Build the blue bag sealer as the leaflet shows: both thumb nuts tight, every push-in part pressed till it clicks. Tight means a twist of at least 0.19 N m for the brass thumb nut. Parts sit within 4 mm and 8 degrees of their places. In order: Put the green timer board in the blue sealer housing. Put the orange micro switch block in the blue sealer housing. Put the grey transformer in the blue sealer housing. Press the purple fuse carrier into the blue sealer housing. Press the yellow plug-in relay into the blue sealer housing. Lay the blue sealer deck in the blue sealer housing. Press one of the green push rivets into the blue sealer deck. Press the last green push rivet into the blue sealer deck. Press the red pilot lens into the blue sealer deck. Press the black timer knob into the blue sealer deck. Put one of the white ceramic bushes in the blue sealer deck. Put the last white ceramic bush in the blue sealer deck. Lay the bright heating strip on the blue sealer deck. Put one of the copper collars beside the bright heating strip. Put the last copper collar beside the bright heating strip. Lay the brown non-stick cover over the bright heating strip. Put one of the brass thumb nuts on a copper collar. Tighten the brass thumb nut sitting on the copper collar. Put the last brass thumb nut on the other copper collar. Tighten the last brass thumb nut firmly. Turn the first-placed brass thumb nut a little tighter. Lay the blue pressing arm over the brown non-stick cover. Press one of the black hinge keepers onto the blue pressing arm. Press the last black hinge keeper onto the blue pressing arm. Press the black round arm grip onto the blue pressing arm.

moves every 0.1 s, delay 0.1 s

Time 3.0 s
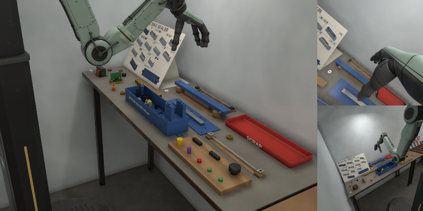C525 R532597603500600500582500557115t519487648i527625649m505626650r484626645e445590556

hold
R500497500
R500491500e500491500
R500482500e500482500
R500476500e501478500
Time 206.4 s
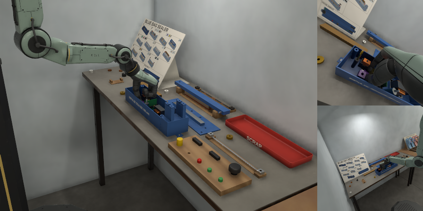C525 R486659598493600504589505545004t519540649i521573651m508552589r486548580e397576531

R501505500
R502506500
R502507500t500498500m500502502
R502507500t500503499i500497499m500501500r500500499
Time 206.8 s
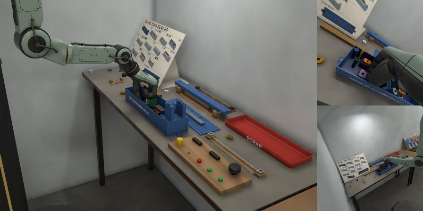C525 R486659598493600504589504545002t519542648i521573649m508552589r486548580e398576531

R502508500t501507498i501493498m500500497r500500496
R502508500t501508498i501492498m500500496
Rt502506499i501495499m500500496r500500496
Rt501502500i500502501m500500496r500500497
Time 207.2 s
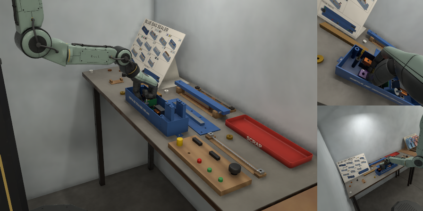C525 R486660598494600504589504545000t519544647i522568648m508552585r486549577e398576531

Rt501501500r500500497
R500505499m500501497r500501497
hold
Rt500501500i499503501m500501498r500501498
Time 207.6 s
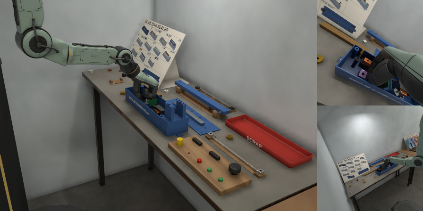C525 R486660598493600504589504545000t520544647i522568649m508552581r486549573e398576531

Rt500499500i499504501m500501500
Ri499505501m500500501r500500501
Ri499504501
Ri500501500m500499500r500500501
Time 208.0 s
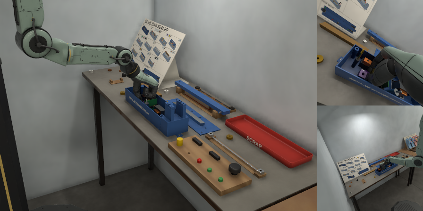C525 R486660598493600504589504545000t519543647i522569649m508553581r486550572e398576531

R500504499i501500500m500500499r500500499
Ri500501500
Rt500499500
R500503500i499502500
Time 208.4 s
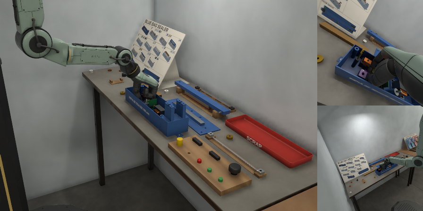C525 R486660598493600504589504545000t520543647i523568648m509553580r486550571e398576531

Rt500499500i499503500
R500502500
Rt500498501
R500503500i499504501
R500504500
R500505499
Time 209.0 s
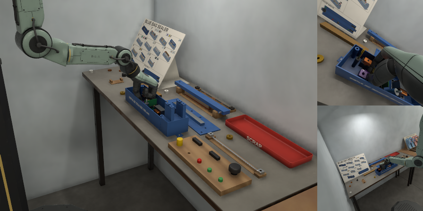C525 R486660598493600504589504545000t519543647i522569648m509553580r486550571e398576531

R500506499t501498500i500504501
R500507499i500505501
R500508499t501497500
R499509499i499506501
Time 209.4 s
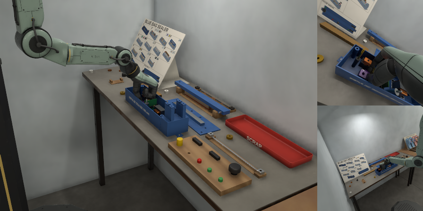C525 R486661598493600504589504545000t519542647i522569648m509553580r486550571e398576531

R499510499
hold
Ri499507501
Rt501496501
Rt500495501i498508502
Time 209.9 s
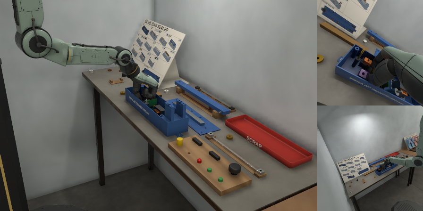C525 R486661598493600504589504545000t519543647i522568648m509553580r486550571e398576531

hold
Ri498509502
Ri499508501
Rt501495501i499508501
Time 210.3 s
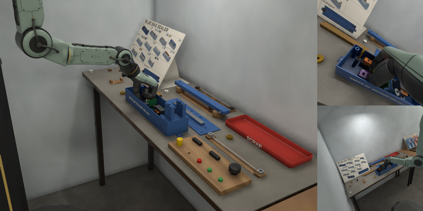C525 R486661598493600504589504545000t519543647i522570649m509553580r486550571e398576532

Rt501495502i499507502m499500509r500499508
Rt501500500i500501500m499500508r500499507
Rt501502500i500498500m500500504r500500503
Rm500501498r500501497
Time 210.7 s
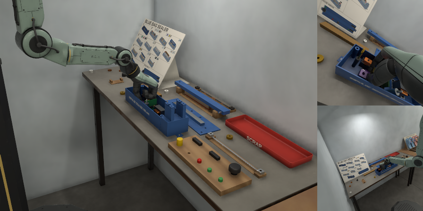C525 R486661598493600504589504545000t519543647i522570649m508551586r487548578e399576532

hold
Rm500501497r500501497
hold
R499507499
R499506499
R500504499
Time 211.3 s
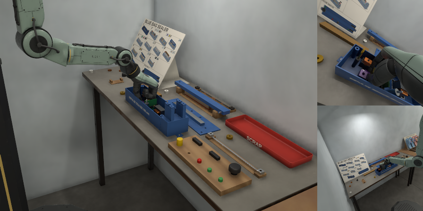C525 R486661598493600504589505545000t519542648i522569649m508553582r486550573e399576532

R500503499
R500501499
R500500499
R500499500
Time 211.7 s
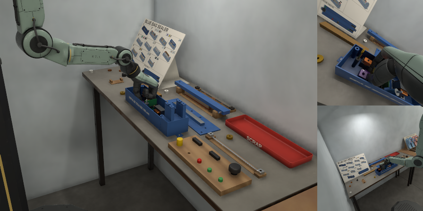C525 R486661598492600504589505545000t519542648i522570649m508553582r486550573e399576532

R500498500t500504499i500496499m500500499r500500499
Rt501504499
R501497500
R501497499t501504499
